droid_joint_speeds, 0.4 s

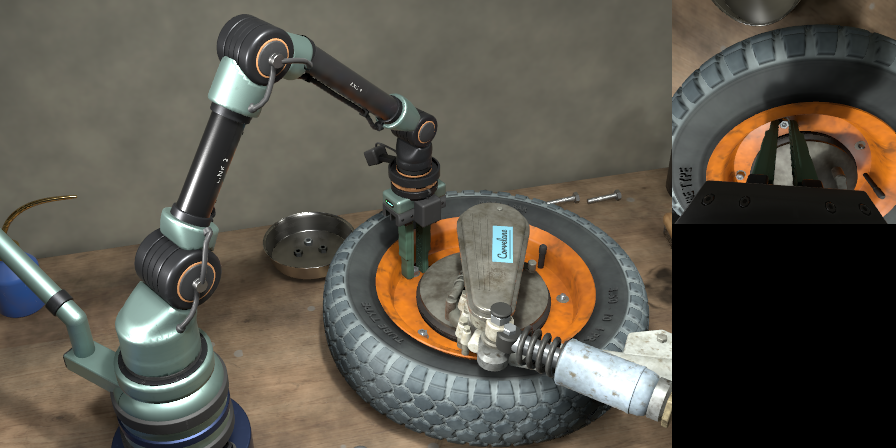R joints 14 27 107 46 98, 399 -98 90, 0 0 -100, 93 -38 0, 14. Camera -546 -686 971, 64 49 -58, 58 -82 -6

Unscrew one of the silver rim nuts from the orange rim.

[0.00, 0.00, 0.01, -0.02, -1.52, 0.89]
